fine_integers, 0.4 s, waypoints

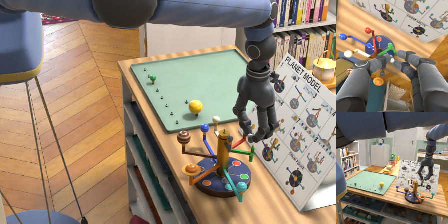R 720 -474 192, 1 6 -100, 49 -87 -5, 9, tips 0 -13 176, 15 22 178, -15 15 176. Base. Camera 273 -1669 1047, 15 83 -53, 98 -18 -1
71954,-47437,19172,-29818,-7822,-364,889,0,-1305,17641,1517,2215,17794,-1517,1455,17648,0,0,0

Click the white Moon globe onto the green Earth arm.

72178,-48689,17923,-29869,-7858,-369,0,0,-897,17392,1517,2194,17874,-1517,823,17393,0,2,0
